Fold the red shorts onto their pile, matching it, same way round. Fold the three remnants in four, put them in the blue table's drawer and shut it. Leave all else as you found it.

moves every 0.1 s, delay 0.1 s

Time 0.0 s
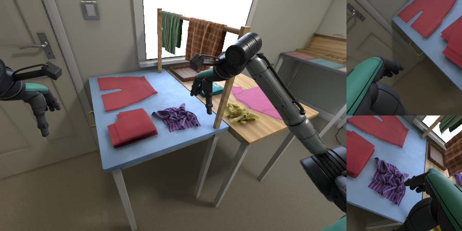C538 R529571362500600500467500594096t515488623i521606624m504606625r487607622l472604602e592570296 L417575337500600500533500405096t515512623i521394624m504394625r487393622l472396602e413582251 E481530

hold
E490498
E466493
E432486
E400480
E379476
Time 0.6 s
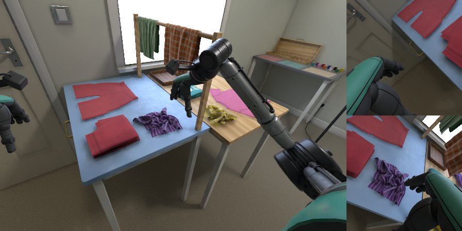C535 R506572365500600500452500588096t515488623i521606624m504606625r487607622l472604602e579571310 L400576320500600500548500412096t515512623i521394624m504394625r487393622l472396602e410583235 E471527

E375475
E387477
E414483
hold
hold
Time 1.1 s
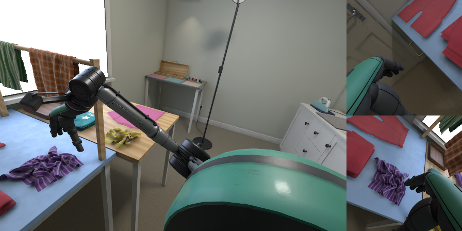C525 R429576343500600500411500546096t515488623i521606624m504606625r487607622l472604602e520575339 L366580247500600500589500454096t515512623i521394624m504394625r487393622l472396602e422587182 E437521

hold
hold
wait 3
E502499
E514500
E534501
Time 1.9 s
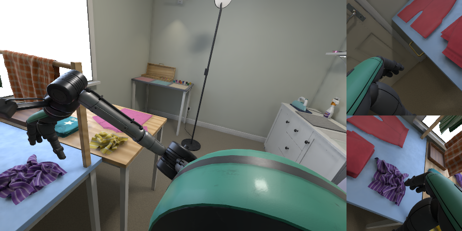C524 R424576340500600500409500542096t515488623i521606624m504606625r487607622l472604602e515575340 L365580241500600500591500458096t515512623i521394624m504394625r487393622l472396602e424587179 E434520

E560503
E587504
E612505
E634506
E652507
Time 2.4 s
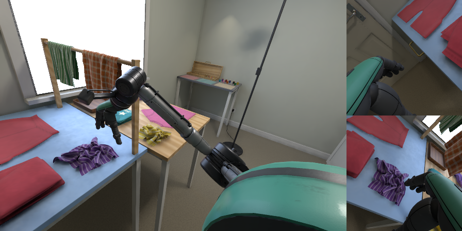C527 R466575359500600500428500570096t515488623i521606624m504606625r487607622l472604602e552574329 L378579286500600500572500430096t515512623i521394624m504394625r487393622l472396602e412586208 E454521

E665507
E672507
E675508
E673508
E665508
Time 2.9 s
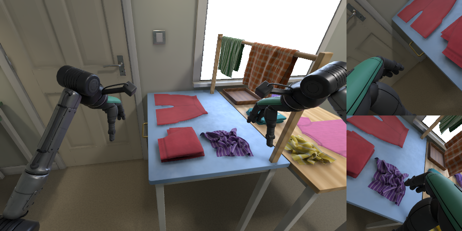C532 R580573339500600500508500600096t515488623i521606624m504606625r487607622l472604602e612572254 L468577360500600500492500400096t515512623i521394624m504394625r487393622l472396602e430584283 E504523

E652507
E635506
E613505
E589504
E561502
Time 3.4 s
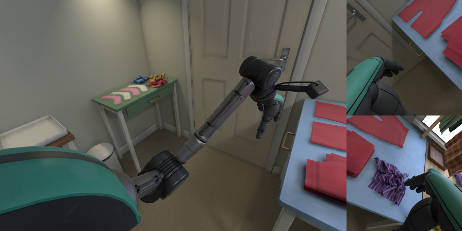C531 R637574248500600500577500564096t515488623i521606624m504606625r487607622l472604602e598573166 L574578344500600500423500436096t515512623i521394624m504394625r487393622l472396602e492585318 E551525

hold
hold
hold
hold
hold
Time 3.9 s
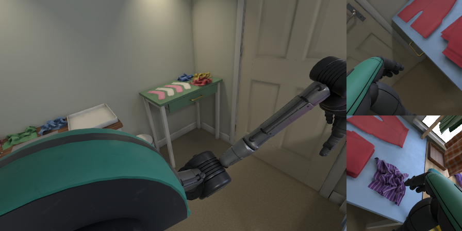C529 R639574219500600500589500546096t515488623i521606624m504606625r487607622l472604602e582574147 L597578326500600500411500454096t515512623i521394624m504394625r487393622l472396602e512585318 E563526

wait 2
E496504
E477521
E446548
E412577
E387599
E376609
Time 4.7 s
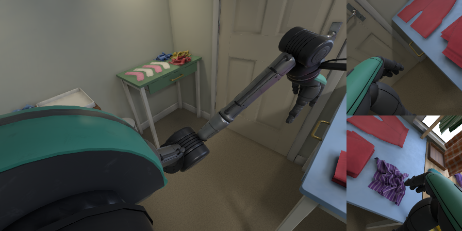C540 R638570246500600500579500562096t515488623i521606624m504606625r487607622l472604602e596569165 L578574343500600500421500439096t515512623i521394624m504394625r487393622l472396602e495581319 E552535

E382604
E404584
E439553
hold
hold
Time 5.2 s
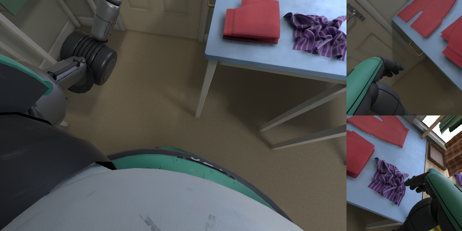C572 R607560325500600500533500594096t515488623i521606624m504606625r487607622l472604602e616560234 L503564374500600500467500406096t515512623i521394624m504394625r487393622l472396602e447571309 E520564

hold
hold
hold
hold
L504506482500505500500t500498501i500502501m500502500r500502500l500501501
L508512465500511500500t500493501i500507501m500508500r500508500l500505503
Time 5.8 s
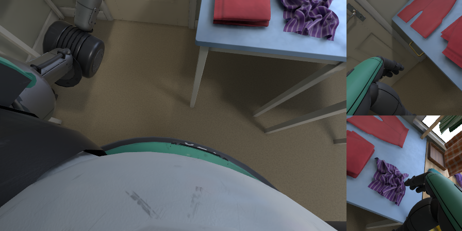C574 R604560330500600500529500596096t515488623i521606624m504606625r487607622l472604602e616559239 L498564374500600500470500405096t515512623i521394624m504394625r487393622l472396602e444571307 E517566

L510514458500513500500t500489501i500511501m500512500r500512500l500508504
L510513458500513500500t500488500i500513500m500512500r500512500l501508504
L510514458500513500500t500488500i500511500m500512500r500512500l501508504
L510514458500514500500t500495500i500502500m500502500r500506500
L509514459499514501500t500487501i500506501m500504500r500507500l500508502
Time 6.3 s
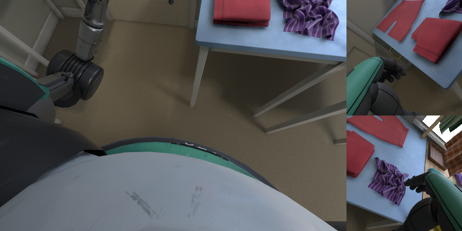C574 R604560330500600500529500596096t515488623i521606624m504606625r487607622l472604602e616559239 L504572351500600501448501414071t515497624i521411625m504410625r488410622l473406607e440580298 E517566

L509514459499513501500t500497500i500502500m500502500r500502500
L510514458499513500500t500496500i500504500m500505500r500504500
L510514458500513500500i500502499m500505500
L510514459500513500500t500490500i500504500m500503500
L509513462499512500500t501475496i500511499m500506499
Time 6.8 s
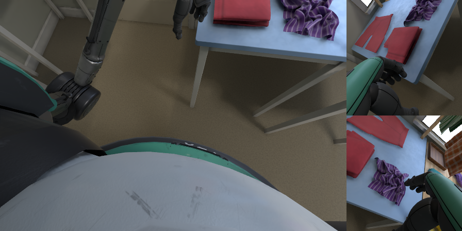C574 R604560330500600500529500596096t515488623i521606624m504606625r487607622l472604602e616559239 L509579328500600501429500430061t515490625i521415625m504414625r488415622l472413609e435587287 E517566

L506507476499507500500t500502500i500501500m500501500
L502502492i500498500
hold
hold
hold
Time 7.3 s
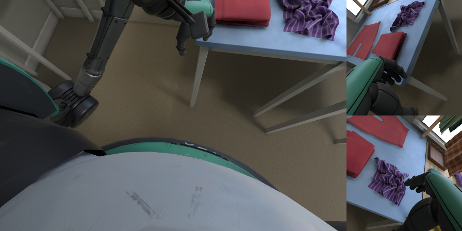C574 R604560330500600500529500596096t515488623i521606624m504606625r487607622l472604602e616559239 L511582320500600500423500437059t515490625i521416625m504416625r488415622l472413609e433589283 E517566

B502503500
B505510499
B508517498
B512524498
B515530498
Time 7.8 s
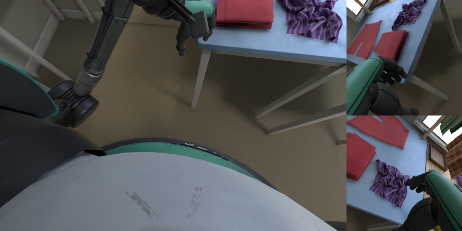C574 R604560330500600500529500596096t515488623i521606624m504606625r487607622l472604602e616559239 L511582320500600500423500436060t515491625i521416625m504416625r488415622l472413609e434589282 E517566

B518536497
B521541496
B524546495
B526551495
B528555495
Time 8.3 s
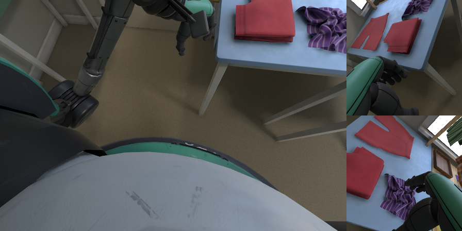C574 R604560330500600500529500596096t515488623i521606624m504606625r487607622l472604602e618559238 L511582320500600500423500436060t515491625i521416625m504416625r488415622l472413609e435589281 E517566

B530558495
R499499500 B531560494
L500500500500501500500 B532562494
L500500500 B532563494
B532563494
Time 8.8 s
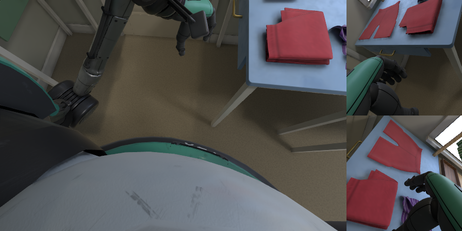C574 R604560330500600500529500596096t515488623i521606624m504606625r487607622l472604602e618559237 L511582320500600500422500437060t515491625i521416625m504416625r488415622l472413609e436589280 E517566

B532563494
B531562494
B530559495
B529556495
B527553495
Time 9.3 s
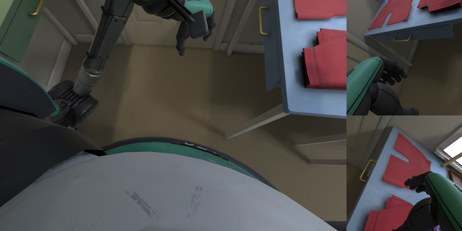C574 R604560330500600499529500596096t515488623i521606624m504606625r487607622l472604602e616559239 L511582320500600500422500437060t515491625i521416625m504416625r488415622l472413609e433589283 E517566

B525549495
B523544496
B520539496
B517534497
B514527498
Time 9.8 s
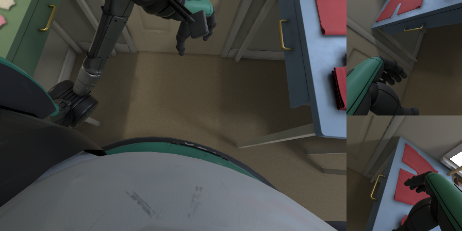C574 R604560330500600499529501596096t515488623i521606624m504606625r487607622l472604602e618559238 L511582320500600500422500437060t515491625i521416625m504416625r488415622l472413609e435589281 E517566

B510520498
B507514498
B504507499
hold
B503501498
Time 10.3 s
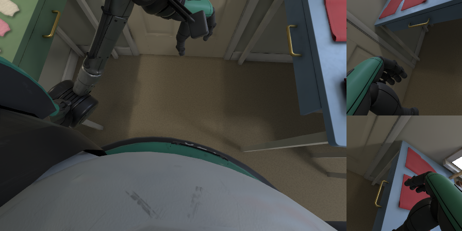C574 R604560330500600499529501596096t515488623i521606624m504606625r487607622l472604602e616559239 L511582320500600500422500437060t515491625i521416625m504416625r488415622l472413609e434589283 E517566

B508503496
B513504494
B516505492
B520506490
B523507488
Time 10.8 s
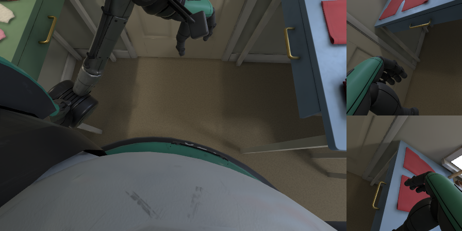C574 R604560330500600500529500596096t515488623i521606624m504606625r487607622l472604602e616559239 L511582320500600500422500437060t515491625i521416625m504416625r488415622l472413609e433589281 E517566

B526508486
B529509485
B532509484
B535510482
B537511481
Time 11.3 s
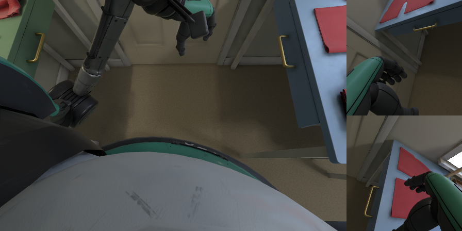C574 R604560330500600500529500596096t515488623i521606624m504606625r487607622l472604602e616559238 L511582320500600500422500437060t515491625i521416625m504416625r488415622l472413609e433589281 E517566

B539511480
B540511479
B541512479
B542513478
B543513478
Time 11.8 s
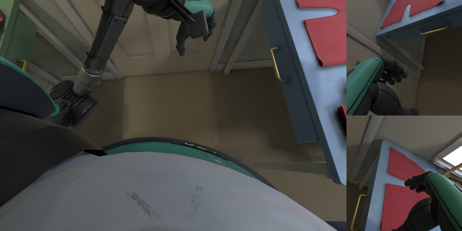C574 R604560330500600500529500596096t515488623i521606624m504606625r487607622l472604602e616559238 L511582320500600500422500437060t515491625i521416625m504416625r488415622l472413609e433589280 E517566

B543512478
B543512478
B542512478
B541512479
B539511480
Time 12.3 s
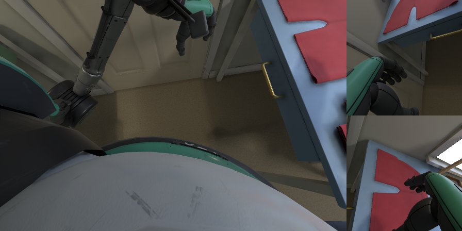C574 R604560330500600500529501596096t515488623i521606624m504606625r487607622l472604602e616559238 L511582320500600500422500437060t515491625i521416625m504416625r488415622l472413609e432589280 E517566

B538511481
B536510482
B533510483
B530509484
B527508486
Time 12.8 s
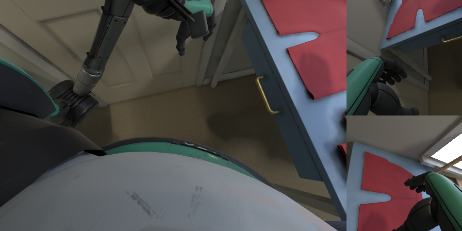C574 R604560330500600499529501596096t515488623i521606624m504606625r487607622l472604602e616559238 L511582320500600500422500437060t515491625i521416625m504416625r488415622l472413609e433589280 E517566

B524507488
B521506489
B518505491
B514504493
B509503495
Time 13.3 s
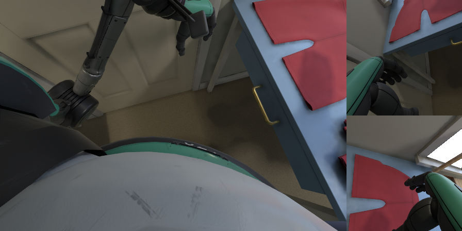C574 R604560330500600499529501596096t515488623i521606624m504606625r487607622l472604602e616559239 L511582320500600500422500437060t515491625i521416625m504416625r488415622l472413609e433589282 E517566

B505502497
hold
hold
hold
hold
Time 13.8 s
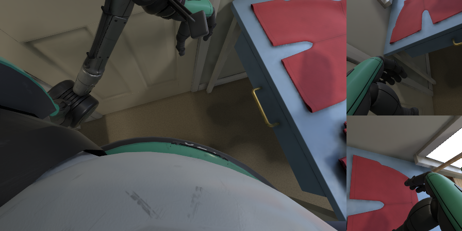C574 R604560330500600500529500596096t515488623i521606624m504606625r487607622l472604602e616559240 L511582320500600500422500437060t515491625i521416625m504416625r488415622l472413609e433589283 E517566

hold
E496496
E476478
E445449
E412419
E391400
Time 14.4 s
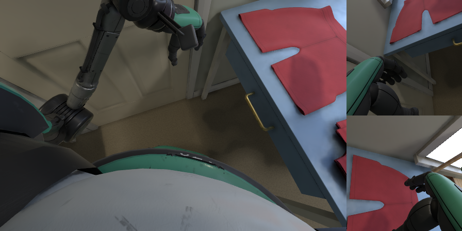C570 R595561337500600500521500598096t515488623i521606624m504606625r487607622l472604602e615560248 L504583319500600500428500431060t515491625i521416625m504416625r488415622l472413609e429590275 E512561

E389398
E406414
E439444
hold
hold
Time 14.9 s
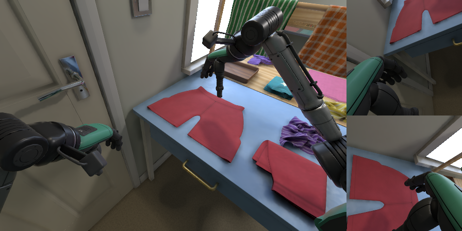C542 R533569362500600500470500595096t515488623i521606624m504606625r487607622l472604602e594569295 L462591302500600500471500404060t515491625i521416625m504416625r488415622l472413609e418599227 E482534

hold
hold
hold
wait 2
B503499497
B509498490
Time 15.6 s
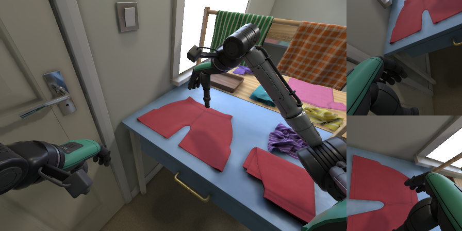C540 R527570363500600500466500594096t515488623i521606624m504606625r487607622l472604602e591569298 L459592300500600500475500403060t515491625i521416625m504416625r488415622l472413609e418600223 E480532

B517497483
B523496476
B529495470
B533494465
B536493463
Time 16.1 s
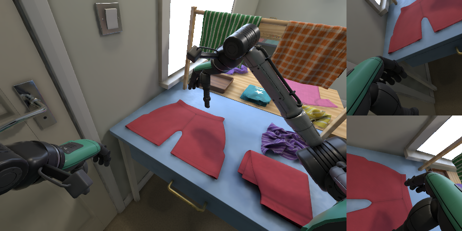C540 R527570363500600500466500594096t515488623i521606624m504606625r487607622l472604602e590569297 L459592300500600500475500403060t515491625i521416625m504416625r488415622l472413609e419600221 E480532

B537493461
B538493460
B537493461
B535493463
B531494467
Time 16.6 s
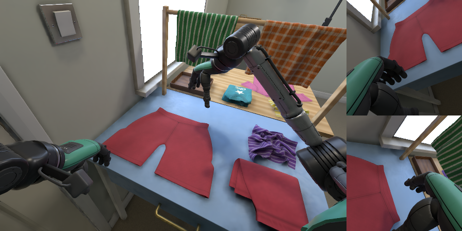C540 R527570363500600500466501594096t515488623i521606624m504606625r487607622l472604602e590569297 L459592300500600500475500403060t515491625i521416625m504416625r488415622l472413609e419600220 E480532

B526495472
B520497479
B514498486
B507499493
hold
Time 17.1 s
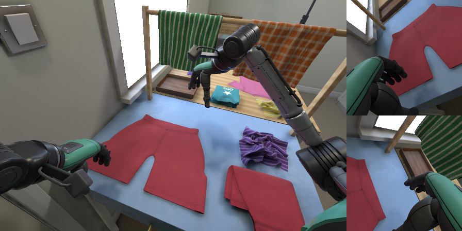C540 R527570363500600499466501594096t515488623i521606624m504606625r487607622l472604602e591569297 L459592300500600500475500403060t515491625i521416625m504416625r488415622l472413609e419600222 E480532

hold
hold
hold
hold
R501512503500503500500t500504501i500497501m500496500r500496500l500497502 L521503499500501501500
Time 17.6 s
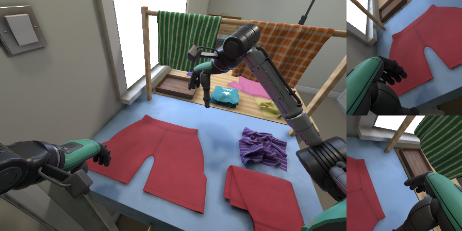C540 R527570363500600500466500594096t515488623i521606624m504606625r487607622l472604602e591569298 L459592300500600500475500403060t515491625i521416625m504416625r488415622l472413609e418600224 E480532

R503523505500507500500t500509501i500491501m500491500r500491500l500493504 L543506498
R504527507500508500500t500511501i500489501m500488500r500488500l500491504 L551506498501501502500
R504527507500508500500t500512500i500488500m500488500r500488500l501491504 L551506498501501502500
R502527507500508500500t500512500i500489500m500488500r500488500l501492503 L550507497501501502500e519499520
R502527507501507500500t500504500i500498500m500499500r500494500l500496502 L550507497501502502500e509491527
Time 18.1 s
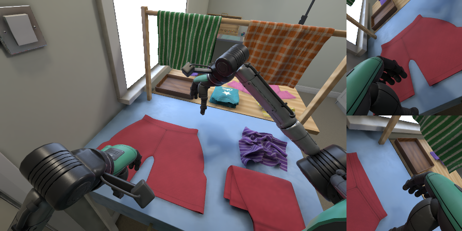C540 R529582366500600499478501598076t515501624i521592625m504593625r488593622l472594607e592573295 L481595299497600501474500404060t515491625i521416625m504416625r488415622l472413609e427601230 E480532

R502527507501507500500t501519500i500491500m500494500r500494500l500494502 L550506498501502502500e504484534
R503527507500508500500t500504500i500497500r500497500 L550506498e506480537
R503527507500508500500i500496500m500495500r500497500 L550507498500501501500e515483533
R503527506500508500500m500497500 L549509497500501501500e527491523
R503527505500507500500 L542514496500502501500
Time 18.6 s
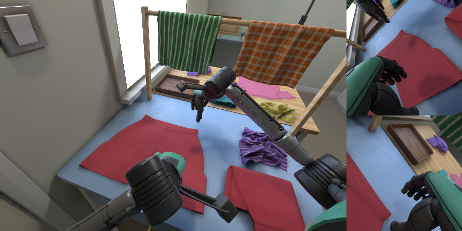C540 R530598370500600500492500600059t515511624i521585626m504586625r488585622l473587610e591578292 L509600298492600502471500404060t515491625i521416625m504416625r488415622l472413609e433594248 E480532

R502525505501507500500 L535521496501502501500
R502525505501507500500 L532525496e517501502
R501523505500506500500 L529524495501501500500e512496508
R501514503 L518514497e505495508
R501505501500501500500
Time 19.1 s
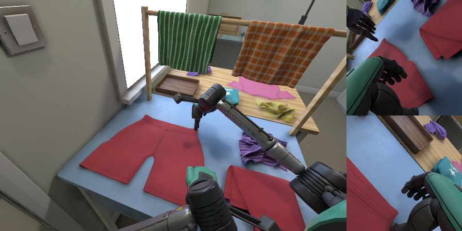C540 R531611373500600500504500600060t515510624i521585626m504584625r488585622l473587610e589582289 L527611295490599503469500405060t515491625i521416625m504416625r488415622l472413609e444592252 E480532

L500500500
hold
hold
R500499500
hold
R500498500
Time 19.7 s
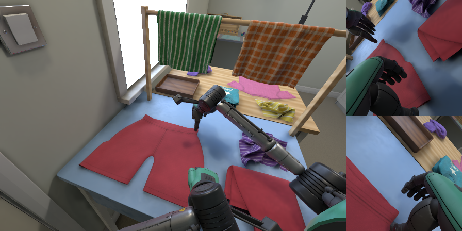C540 R532611373500600500505500600060t515510624i521585626m504584625r488585622l473587610e589582289 L527611295491600503469500405060t515491625i521416625m504416625r488415622l472413609e445592253 E480532

hold
hold
hold
R501514492 L503514506499500498500e494495504
R502527485 L506527511498500496500e492495504
R502527488 L504526509
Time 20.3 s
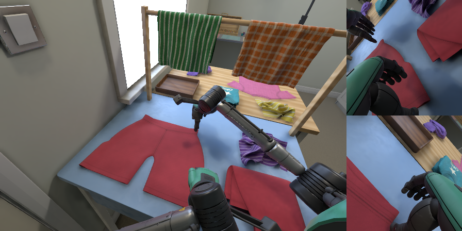C540 R532613372500600500505500600060t515510624i521585626m504584625r488585622l473587610e590583288 L528614296492600503469500405060t515491625i521416625m504416625r488415622l472413609e444591254 E480532

R501518496 L502517503
R500508500 L500508500
R500502500
hold
hold
